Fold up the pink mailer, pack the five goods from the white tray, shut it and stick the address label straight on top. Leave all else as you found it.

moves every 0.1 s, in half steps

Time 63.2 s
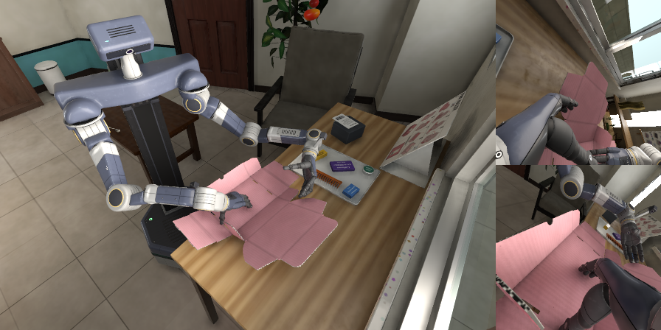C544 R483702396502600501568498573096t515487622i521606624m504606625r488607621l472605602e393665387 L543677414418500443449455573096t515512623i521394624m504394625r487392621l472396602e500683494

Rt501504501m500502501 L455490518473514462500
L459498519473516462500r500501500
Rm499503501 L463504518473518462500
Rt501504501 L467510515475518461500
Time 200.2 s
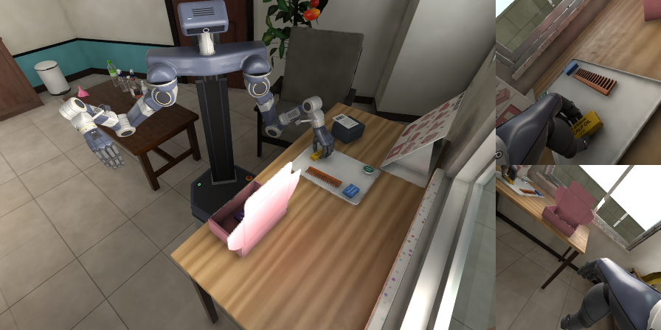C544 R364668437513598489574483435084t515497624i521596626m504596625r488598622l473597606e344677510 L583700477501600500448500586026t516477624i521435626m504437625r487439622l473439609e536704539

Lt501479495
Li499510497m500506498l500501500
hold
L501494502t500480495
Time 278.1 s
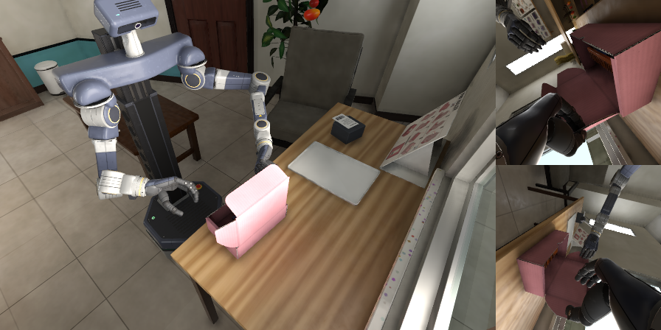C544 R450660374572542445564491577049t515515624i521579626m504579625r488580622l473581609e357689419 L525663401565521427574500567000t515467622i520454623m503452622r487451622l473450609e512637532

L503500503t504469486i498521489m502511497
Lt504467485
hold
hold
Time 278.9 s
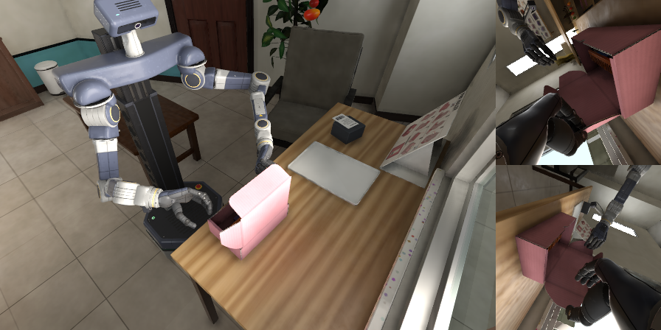C544 R464662361572529436567497574049t515515624i521579626m504579625r488580622l473581609e361687415 L526663402565520427574500567000t516468623i521456623m504455624r488454621l473451609e512637532

R566508435480502489500
R555504440490496492500
R547500442495494497500 Lm502510494
R543498451498492499500
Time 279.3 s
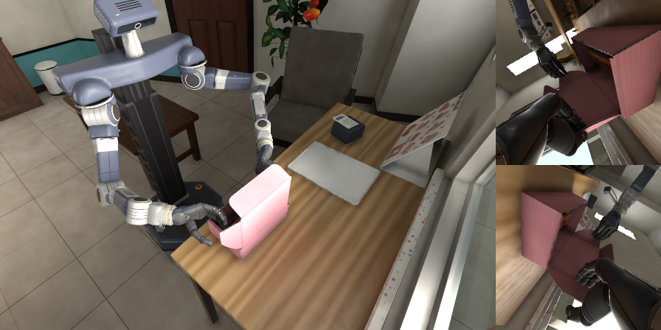C544 R476663348574521437565500576049t515515624i521579626m504579625r488580622l473581609e368681405 L526663402565520427574500567000t516468623i520457623m503455624r488454621l473451609e512637532

R542496481
R539498508
R535500522500506500500e512498497 L501500502
R529500523500514500500 Lm502511493r500501500
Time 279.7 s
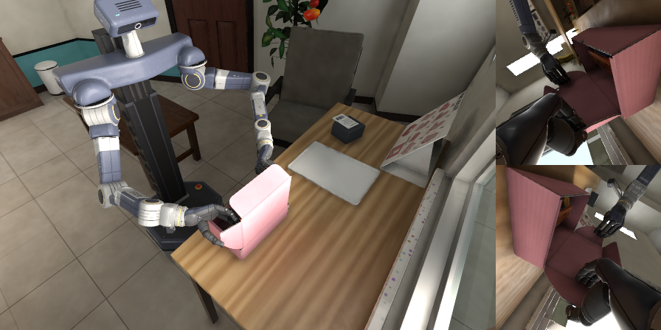C544 R484663348574521436565500576049t515515624i521579626m504579625r488580622l473581609e372678401 L526663401565521427574500567000t516468623i520457623m503455624r488454621l473451609e512637532

R517498525500524500500
R510500528500532500500
R507498527500536500500
R507498527500534500500t500503500
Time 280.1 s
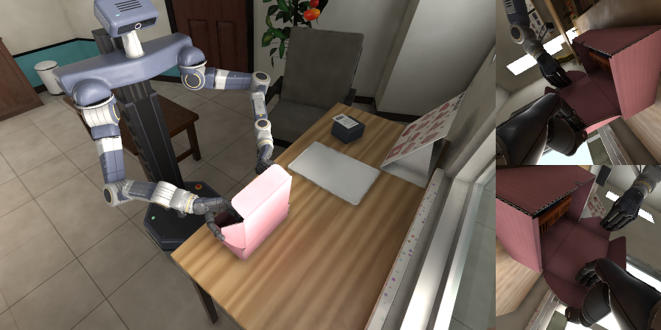C544 R487663353556521420582500557052t515512624i521579626m504579625r488580622l473581609e374682407 L526663402566520427574500567000t516468623i521456623m505455624r487454621l473451609e512637532

R509498533499528498500
R509498535499520498500t500504500
R504498524500512500500t500505500
hold
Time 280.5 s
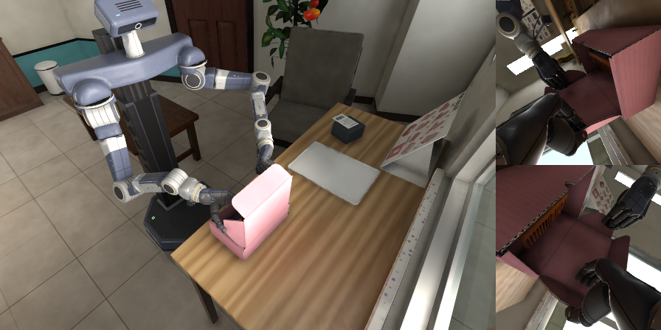C544 R488663358545521413589499546051t515513625i521579626m504579625r488580622l473581609e379686415 L526663402566520427574500567000t516468623i521456623m505455624r487454621l473451609e512637532

Rt500505500
hold
R501500502500498500500t500502500i500495500m500496500r500496500l500494500 Li497520488
R501500504500490500500t500500499m500495500r500495500
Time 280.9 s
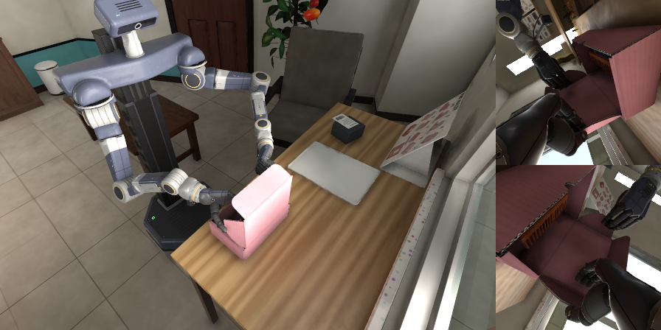C544 R488663358547521414588499547048t515513625i521577626m504577625r488578622l473578609e379686415 L526663402566520427574500567000t516468623i521457623m505455624r487454621l473451609e512637532

R503498505500484500500i500494500m500495500r500495500l500494500
R503498503500480500500t500501500i500494500m500495500r500495500l500494500
R503500505500478500500t500501500i500494500m500495500r500495500l500494500
R503498503498480501500i500494500m500495500r500495500l500494500
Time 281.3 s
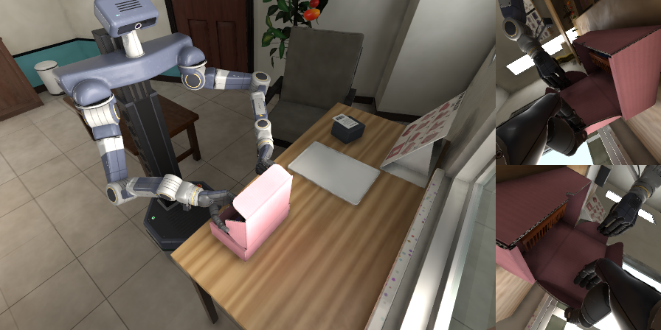C544 R489663359559521422580500560044t515511624i521569626m504571625r488572622l473571609e376684410 L526663402566520427574500567000t516468623i521457623m505455624r487454621l473451609e512637532

R503498503500484500500i500494500m500495500r500495500l500495500
R499498504500486500500i500494500m500495500r500495500l500495500
R497500503500488500500i500494500m500495500r500495500l500495500 Lm501511493r500499500
R496500501500490500500i500494500m500495500r500495500l500495500
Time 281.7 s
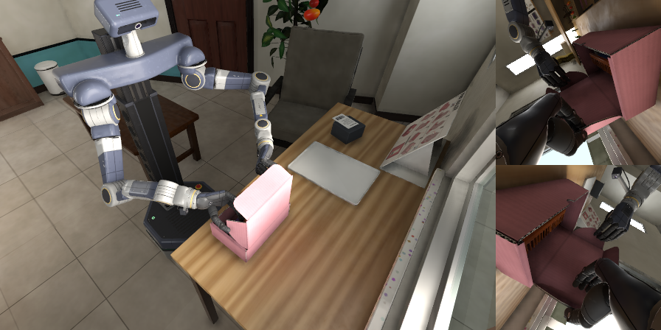C544 R490663360566521428573500568038t516510624i521562626m504565625r488566622l473564609e373681406 L526663402566521428574500567000t516468623i521457623m504455623r487454621l473451609e512637532

R494498502500490500500i500493499m500495500r500495500l500496500
R495498503500490500500i500493499m500495500r500495500l500496500 Lt503467485m501512492r501505498
R496498501500490500500i500494500m500495500r500495500l500496500
R496498501500492500500i500496500m500495500r500495500l500496500
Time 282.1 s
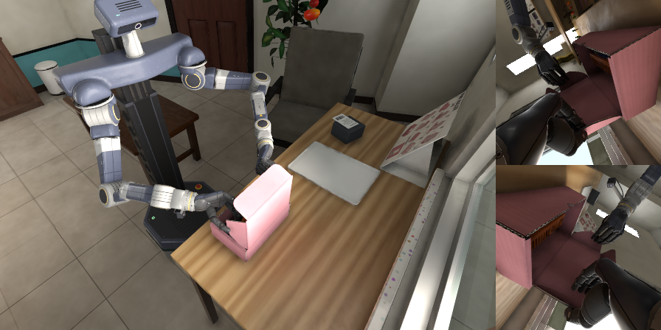C544 R489663360572521433568500573031t516511624i521554626m504559625r488559622l473559609e372680404 L526663402566521427574500567000t516468623i521457623m505456623r488455621l473451609e512637532

R496498499500496500500i500495500m500495500r500494500l500496500
R498498499500498500500i500497500m500495500r500494500l500496500 Lr501502499
R498500499500498500500m500495500r500494500l500496500
R498500499500498500500t500511500i500498499m500499499r500493500l500494500
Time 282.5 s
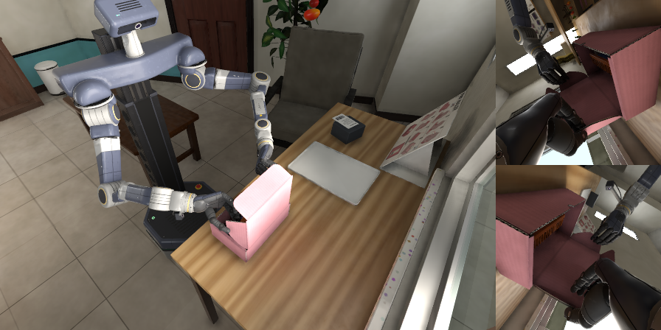C544 R489663360573521435566500575025t516511624i521551626m504552626r488552622l473554609e371680403 L526663402566521427574500567000t516468623i521457623m505456623r488455621l473451609e512637532

R497500497500498500500t501524497i499492496m500498498
Rt502537491i498485493m500495496
R498498499500498500500t503540486i498483491m500492496
R498498499t503529488
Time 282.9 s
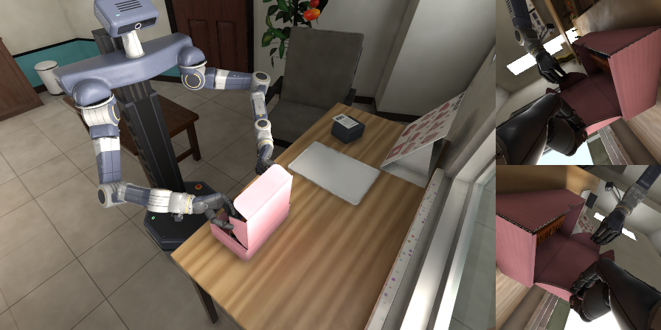C544 R488663359574521436565500576000t516532622i522544623m504547621r488548622l473550609e371679403 L526663402566521427574500567000t516468623i521457623m505456623r488455621l473451609e512637532

R498500499500498500500t503530487i496482490m501491498r500499500l500499500
Ri496480489m501492498
Rt503530486i497479488m500491497
Rt504532485m499491496
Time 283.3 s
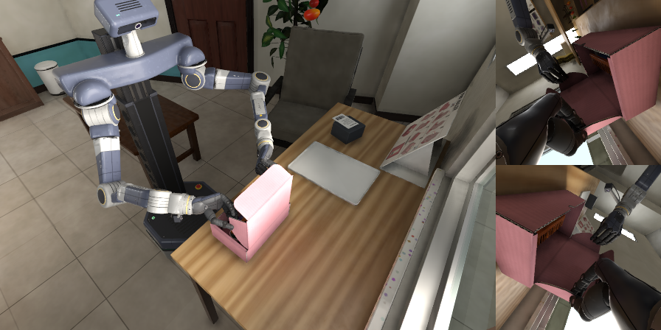C544 R488663359575521437565500576000t516532622i521543623m506544623r488547622l473549609e371679403 L526663402566521427574500567000t516468623i521457623m505456623r488455621l473451609e512637532

R500500500t504533485i497481489
hold
R501498502500498500500 L493500496500498500500
R501498504500496500500 L489500490500496500500
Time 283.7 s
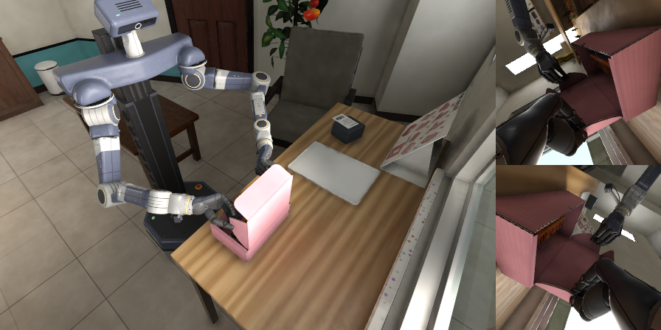C544 R488663359575521438564500577000t516532623i521543623m503544623r488547622l473549609e371679403 L526663401567520428573500568000t516468623i521457623m505456623r488455621l473451609e512637532

R503498505500494500500 L486500487500494500500
R503498505500494500500 L487500489500494500500
R502498508500494500500 L484500488500496500500
R502498508500494500500 L485500490500496500500
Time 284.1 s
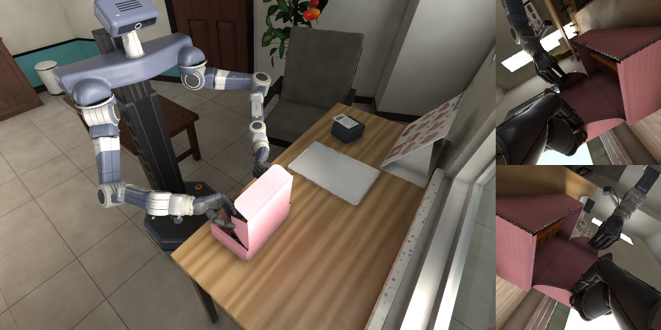C544 R489663360578521441560500580000t516532623i521544623m503544623r488547622l473549609e372678402 L524663399570521431570499571000t516468623i521456623m505456623r488455621l473451609e512636529

L490500492i497521487m501512491r500500499
R501498502499498498500
hold
hold
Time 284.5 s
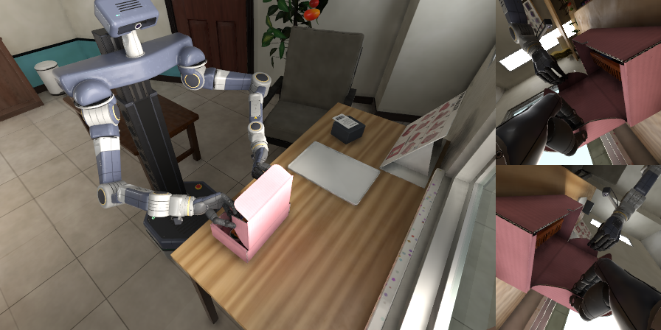C544 R490663360579521442559500581000t516532623i521544623m503544624r488547622l473549609e372678402 L523663398571521432569499572000t516468623i521456623m504456623r488455620l473451609e512636527

R494508508 L486508508
R487516512i497480488m502491494 L477518516
R481522515 L474524519498500501500r500499501
R480524518498498499500 L474526517498500501500r500501499
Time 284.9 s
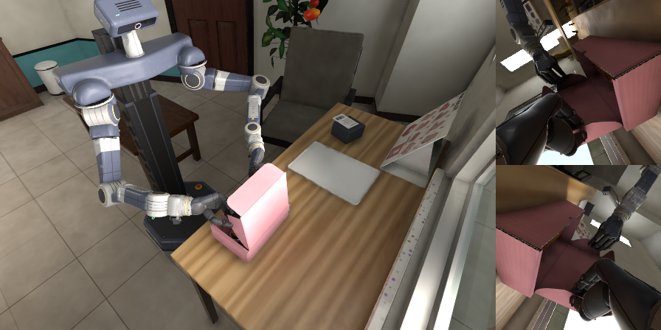C544 R486666363579520442559500581000t516532623i521544623m504544623r488547622l473549609e370681405 L520666402571519432569500572000t515468623i521456623m504456623r488454621l473451609e511640530

R482528517497500497500 L475530515497502497500
R483532515496500493500 L477534514494502493500
R483534515494500491500 L479538514492500494500
R487532512494500491500 L482536511492500494500
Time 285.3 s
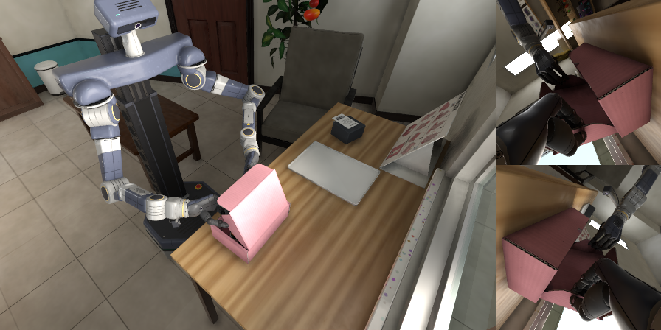C544 R483673366580512441559500580000t516532623i521544623m504544622r488547622l473549609e367687414 L515672405572512431569499572000t514468623i520456623m504457622r488456619l473451609e505655535

R494522508 L489524505
hold
R500504500
L498506499501502502500t506467485m501511493r500500501
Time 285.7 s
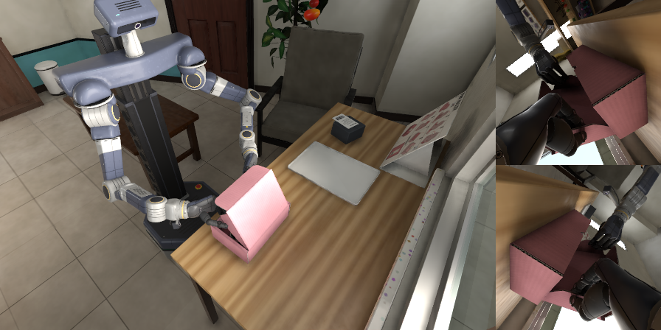C544 R482674367580510441559500580000t516532623i521544623m504544622r488547622l473549609e366688417 L515673405572510431569499572000t514468623i520456623m505457622r488456619l473451609e501661536

hold
R500502500 Lr501501500
Rt503525491i498484491m501494497
Rt501509498i499494498m500498499
R499502502t500499500i500501500m500501500r500501500l500501500
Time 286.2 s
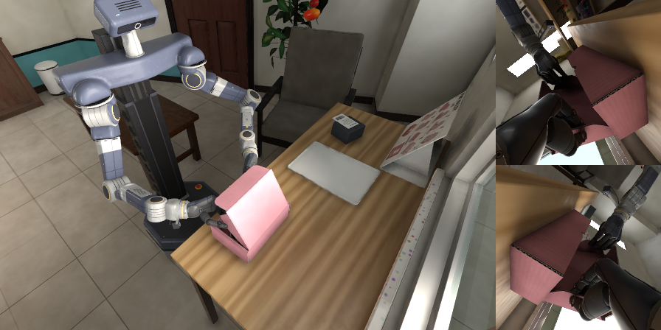C544 R482674367580510441559500581000t515531623i520544623m503544623r488547622l473549609e366688417 L515673405572509431569499572000t514468623i520456623m505457622r489456620l473451609e501662536

Rt500498500i500502501m501502500r500503500l500503500
R497500503t500498499i500503501m500503500r500504500l500504500
R487500507t501498499i500504501m500504500r500505500l500505500
R477498514t501491500i500519501m500515501r500516501l498516500
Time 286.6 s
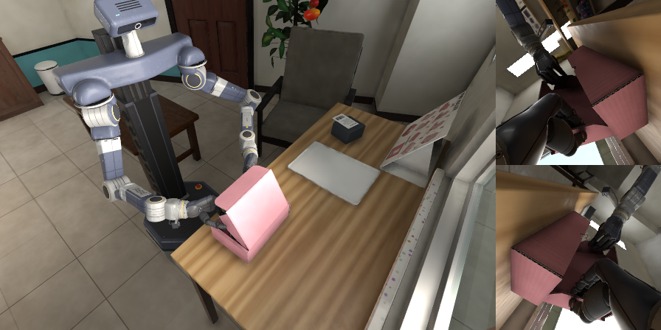C544 R481675367580511441559500581005t515526623i520546624m504547623r488551622l473553609e366689418 L515674405572509431569499572000t514468623i520456623m505457622r489456620l473451609e501662536

R464498522t500481501i501528502m500526503r500525500l499522501 Lt507467485i497522486m501510494
R453498525t500474500i501530500m500527502r500527500l500525501
R443494513505504505500t500484500i500521499m500518501r500517499l501515500
R439486497511508511500t500498500m500512500r500509499l501510499e479504514
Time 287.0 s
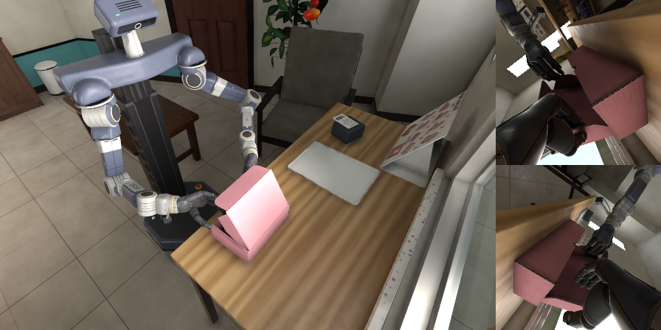C544 R471674372579513441560499580059t516503624i521578626m504575625r488579622l472580610e362692427 L515674405572509431569499572000t515468623i520456623m504457622r489456620l473451609e501662536

R432478479518512520500t500508501i500504500e480494487
R428470463524516527500t500508500
R441460464529520530500t500505500
R459450471532524527500
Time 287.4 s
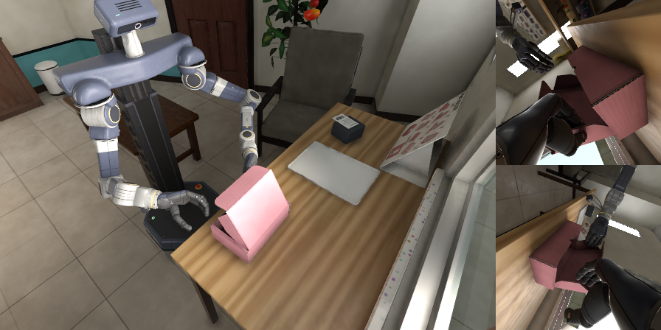C544 R456668366568537436569498572056t515511624i521582626m504582625r488582621l473584609e358689420 L515674405572509431569499572000t515468623i520456623m504457622r489456620l473451609e501662536

R491436488539532521500
R519424501542538518500
R533418508543540515500
R536416511545542515500 Lt508467485i497523486r499500500
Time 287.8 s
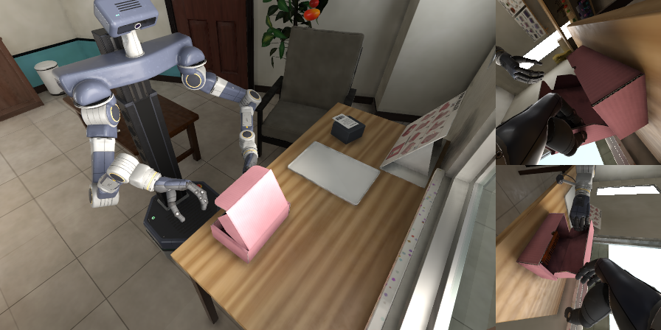C544 R457654365543565437586491550055t515511624i521582626m504582625r488582621l473584609e365676399 L515674405572509431569499572000t515468623i520456623m504457622r489456620l473451609e501662536

R536416511545544515500
R538420511545544513500
R543434515542544512500 Lt507467485r501502499
R549452522542544510500
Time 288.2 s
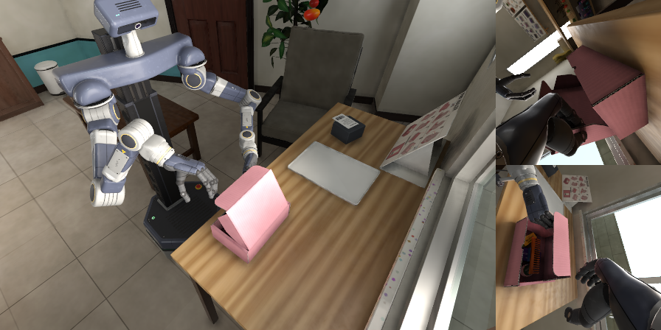C544 R465638368516587454598490515055t515511624i521582626m504582625r488582621l473584609e384654385 L515674405572509431569499572000t515468623i520457623m504457622r488456620l473451609e501662536

R560474530539546508500
R567494536537548507500 Lr499500500
R573506541536550505500
R573512543536550505500
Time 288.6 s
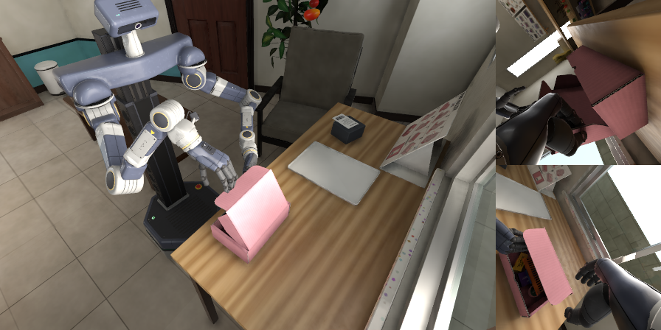C544 R479635376498598480597497476055t515511624i521582626m504582625r488582621l473584609e403642388 L515674405572509431569499572000t515468623i520457623m504457622r488456620l473451609e501662536

R574514545536550505500e568464538
R568514540532546504500
R542508524519528501500
hold
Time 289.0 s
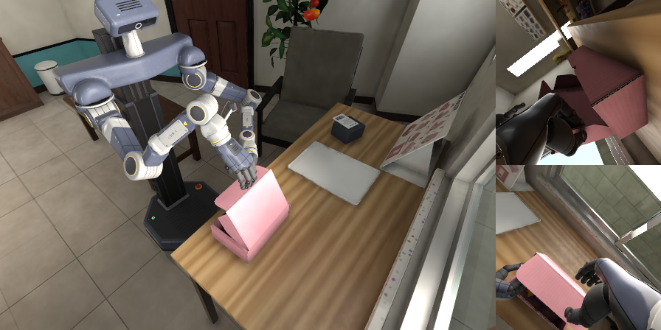C544 R493638385492600504585509448055t515511624i521582626m504582625r488582621l473584609e416635396 L515674405572509431569500572000t515468623i520457623m504457622r488456620l473451609e501662536

hold
hold
hold
hold
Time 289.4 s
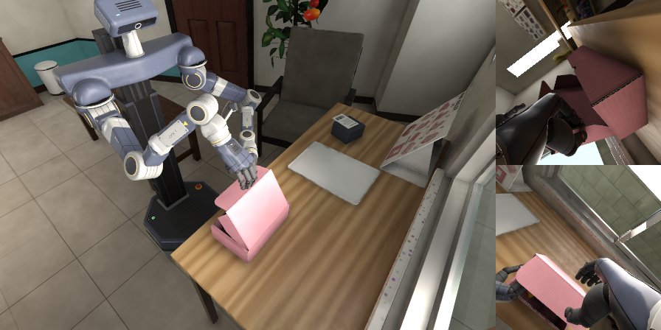C544 R493638385493600504585509448055t515511624i521582626m504582625r488582621l473584609e415635396 L515674405572509431569499572000t515468623i520457623m504457622r488456620l473451609e501662536

R509524502506508507500
R519550503510516514500
R522556505510516516500 Lt508467485i497523485m501509495r501501500
R518550504507514513500
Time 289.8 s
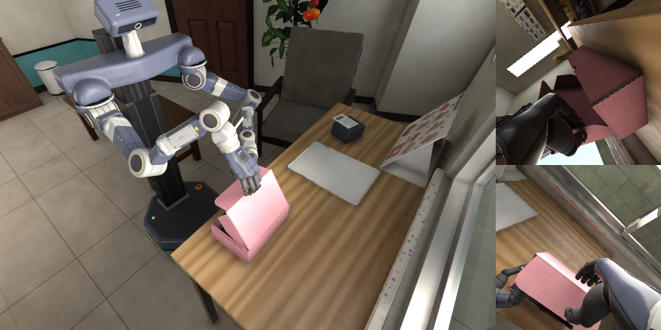C544 R497647386485598512579519441055t515511624i521582626m504582625r488582621l473584609e419635399 L515674405572509431569500572000t515468623i520457623m504457622r488456620l473451609e501662536

R509542502503508505500
R500534500
R496518499
hold
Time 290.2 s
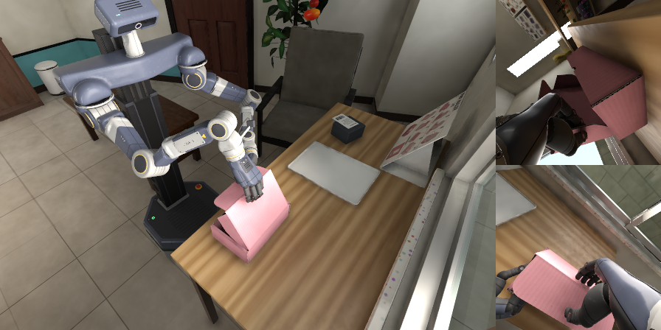C544 R498654387483598513576522439056t515511624i521582626m504582625r488582621l473584609e419638400 L515674405572510431570500572000t516468623i520457623m504457622r488456620l473451609e501662536

L500502500
hold
hold
hold
hold
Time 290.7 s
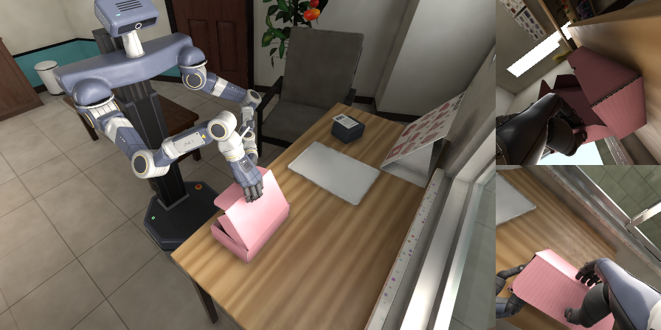C544 R498654387483598513576522439056t515511624i521582626m504582625r488582621l473584609e419638400 L515674405571510431570500572000t515468623i520457623m504457622r488456620l473451609e500662536

Le495508497
hold
Le493512496
Rm500499500 Lt507471488i497521487m501508495
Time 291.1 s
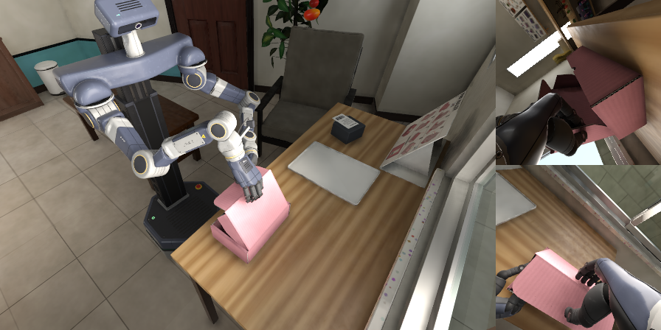C544 R498654387483598513576522439056t515511624i521582626m504582625r488582621l473584609e419638400 L515674405572510431570500572000t515468623i520457623m504457622r488456620l473451609e499664537

Lt503487496i499509495m500503498
L498500499t500501500i500499500m500499500r500499500
Ri499499499 L496500501t500502500i500498501m500498500r500498500l500498500
Rm500499501 Lt500502500i500497501m500497500r500496500l500496500
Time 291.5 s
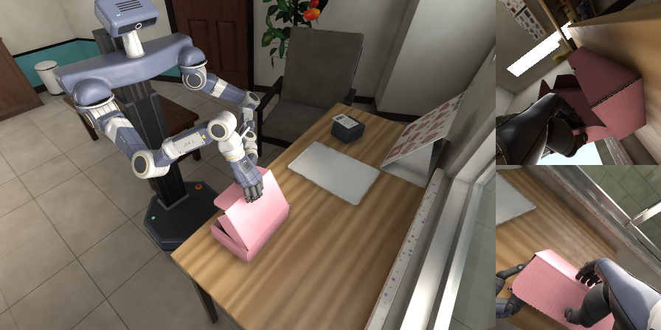C544 R498654386483598513576522439055t515511624i521582625m504582625r488582621l473584609e419638400 L514674405572510431570500572001t515471623i520455624m504455622r488455620l473451609e499665537

L490500509t501502499i500496500m500496500r500495500l500495500e491508506
L480498518t501508500i500484500m500485501r500483502l499484500
Ri501500501 L470498529t501517500i501475502m500474502r499474501l499480501
Ri501501501 L465498538t500515501i501475501m500478503l500483501
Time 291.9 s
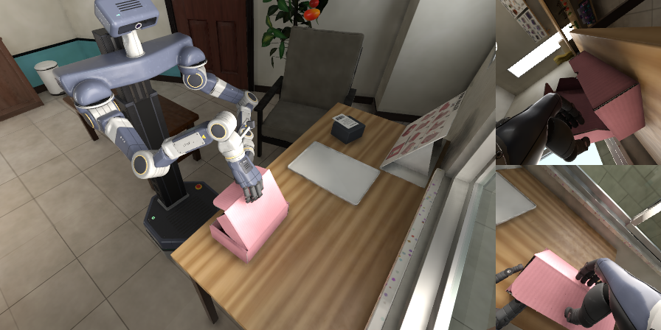C544 R498654386483598514576522439055t515511624i520581625m504582626r488582621l473584609e419638400 L511674409571510431570500572024t516480623i520442625m504441623r488439622l472436609e496666541

R496500501497500497500 L472496549503498503500t499506501i501484500m500485502l500489500
R495500503494500493500m500499499 L486494555506496509500t499497501r500495500l501493499
R493502504491500488500 L505492565512492513500t500493501
R493502504487500483500 L521490573517490518500t500494500
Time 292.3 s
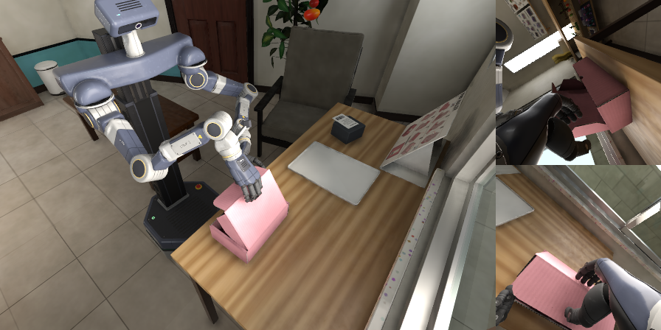C544 R497654387490599508577513438055t515512624i521582626m504582625r488582621l473584609e417642399 L509674424573521435567500575042t515483625i521426625m504426625r488425621l473423609e496661552

R491502504484500479500 L528490575520488522500
R491504504484500479500 L530488573521486525500
R493506504485500481500m500501500 L529486563520484530500
R495508503485500481500t499500500 L528484553521482532500
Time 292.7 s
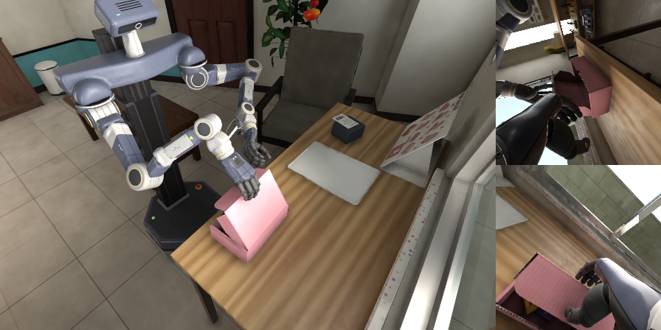C544 R497655387505600495578493437055t515512624i521582626m504582625r488582621l473584609e411651398 L516672440572545448558501581040t515481624i521426625m504426625r488425621l473423609e503634562

R496510501487500481500e472532495 L529484548523480531500
R496512501487500483500 L526484545523482531500
R501518496494500493500t500500501 L518488528514488521500
R508526492505500505500
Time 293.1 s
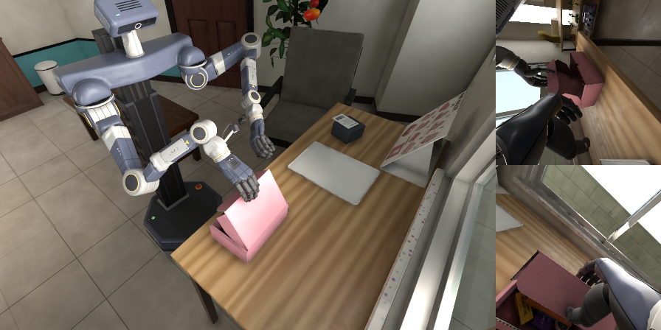C544 R497658387513599489577483438055t515512625i521582626m504582625r488582621l473584609e406657398 L521670448567564462549500587040t515481624i521426625m504426625r488425621l473423609e503604560

R507530494508500508500 L501498502
R500532500503500505500
R489534505497500497500t501499500r500499500l500499500
R482532511490500486500t501505499i500498500m500499500r500495500l500495500
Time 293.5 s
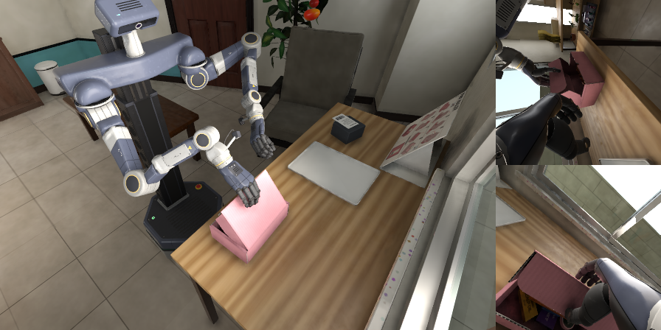C544 R497665387513599490577484438057t514510625i521582626m504582625r488582621l473584609e405659399 L521670448567564463549500587040t515481624i521426625m504426625r488425621l473423609e503603560

R479532514485500481500t501508499i500496500m500498500
R479534514482500478500
R479538514481500476500r500499500l500498500
R481540513481500476500
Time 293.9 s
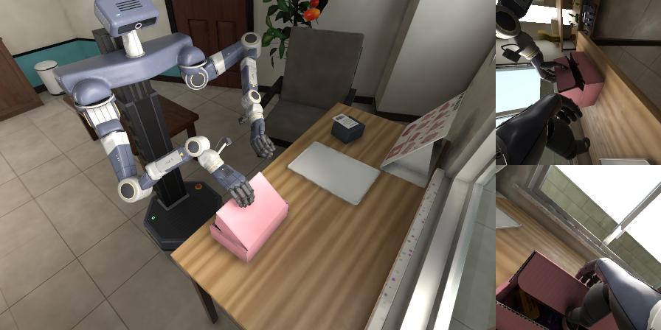C544 R494672390529593476572462442054t515513624i521582626m504582625r488580622l473579609e394672403 L521670448567564463549500587040t515481624i521426625m504426625r488425621l473423609e503603560

R482540511481500476500m500498500e441554534
R486538510482500478500e444548538
R489528507488500485500t500504500i500497500e462532529
Rt500502500i500498500m500499500e485512512
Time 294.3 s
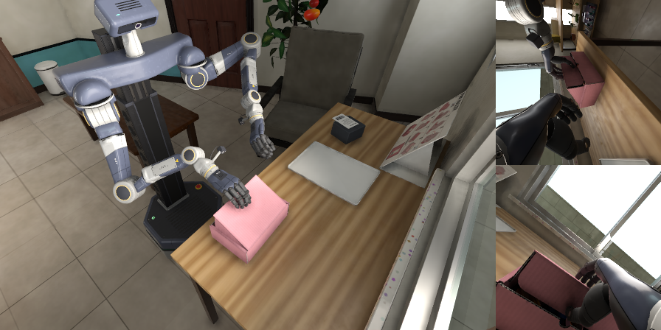C544 R492677391542584466566446447054t515513624i521582626m504582625r488580622l473578609e383682411 L521670448567564463549500587040t515481624i521426625m504426625r488425621l473423609e503603560

Rt500501500
Rt500501500i500499500
Rt500501500
R493498506505500503500t500501500
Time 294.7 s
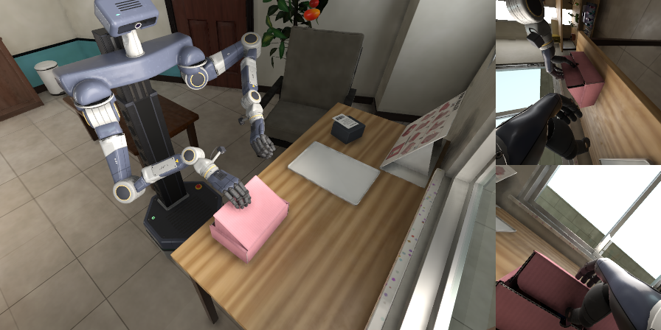C544 R492678391542585467566447447056t514511624i521582626m504582625r488580622l473578609e382683411 L521670448567564463549500587040t515481624i521426625m504426625r488425621l473423609e503603560

R489496513508500508500t500501500
R487502514509500512500t501502500r500500499
R489512511510500514500t501508500i499495500m500497500r500499500
R492518508512500515500t501509500
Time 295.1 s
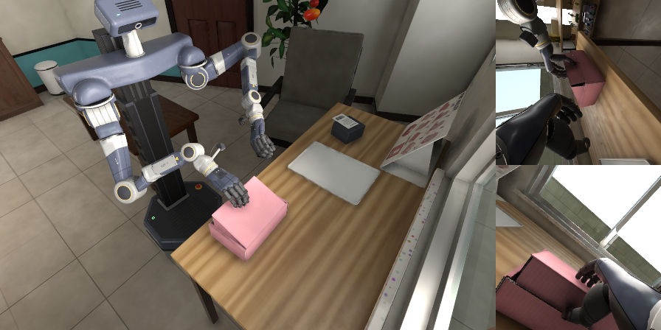C544 R490679394534590473570457443054t515514624i521582626m504583625r488580621l473578609e384681410 L521670448567564463549500587040t515481624i521426625m504426625r488425621l473423609e503603560

R493522506515500517500
R494524502513500517500t500505499i500494499m500495499r500499500l500499500
R494524502513500517500l500498500
R496518501509500512500m500494500l500497500
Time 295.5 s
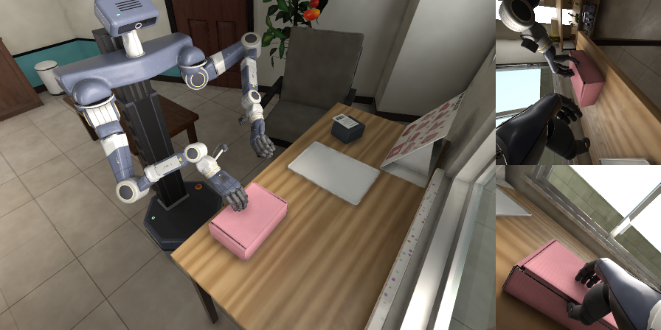C544 R489684395522596482575472440045t515519624i521578625m504580625r488579621l473577609e388679408 L521670448567564463549500587040t515481624i521426625m504426625r488425621l473423609e503603560

R496512501506500507500l500497500
R496510501t500499500
Rl500498500
Rt500498501
hold
Rt500495501i500504501m500499500r500503500l499503500
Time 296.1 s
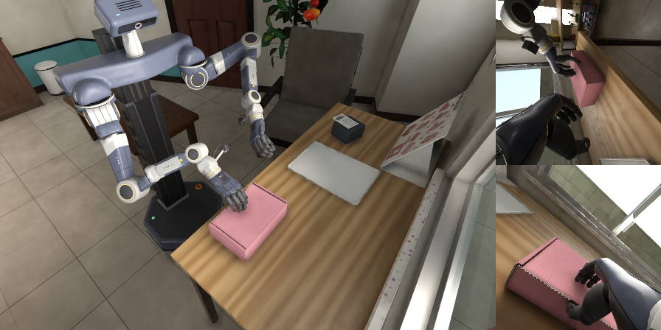C544 R488685395520596484575474440046t515518624i521576625m504581626r488579621l473574609e388679408 L521670448567564463549500587040t515481624i521426625m504426625r488425621l473423609e503603560

Ri500505501m500501500l499511500 Lt500502500i499496501m500502499
Lt500510501i498487502m500516490r500510496l501504500
Lt500522501i496479501m501525474r501526482l504522493
Lt500526499i495477499m502527459r502532461l506535476
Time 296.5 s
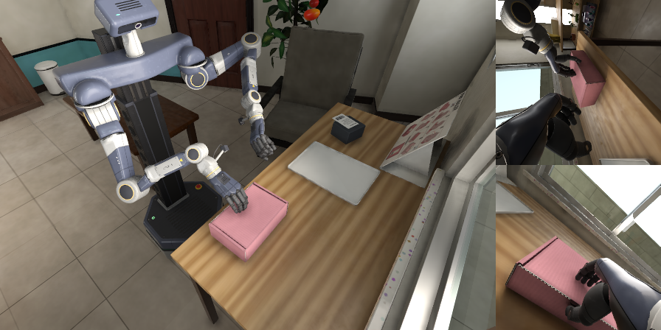C544 R488685395520597484575474439052t515514625i521581626m504582625r488582621l472584609e388679408 L521670448567564463549500587048t515491626i519413627m504442614r488438616l474431608e503603560

Lt500521498i496481497m502514462r502523452l505531459
Lm501505480r501509468l502515461
Lt500505499m500500491l500502477
Lm500500496l500500491
